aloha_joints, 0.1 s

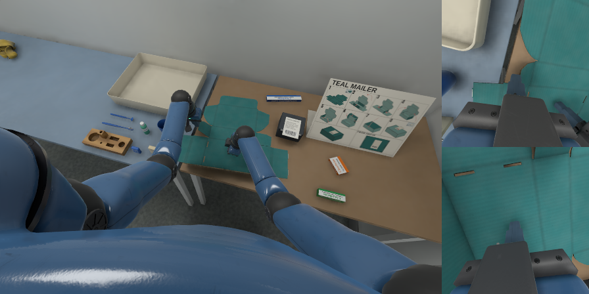R joints -28 25 57 9 -66 -67, 552 70 818, 17 25 -95, 98 2 18, 0. L joints 8 27 63 9 -79 -6, 637 260 869, 22 -12 -97, 4 -99 13, 0. Torso joints 763. Base. Camera 90 15 1671, 48 11 -87, 22 -98 0
[0.138, 0.474, 1.097, 0.152, -1.374, -0.103, 0.00, -0.486, 0.429, 0.996, 0.155, -1.160, -1.166, 0.00, 0.763, 0.000, 0.000, 0.000]

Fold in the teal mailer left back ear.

[0.108, 0.473, 1.108, 0.183, -1.382, -0.076, 0.00, -0.484, 0.440, 0.949, 0.169, -1.136, -1.174, 0.00, 0.762, 0.000, 0.000, 0.000]
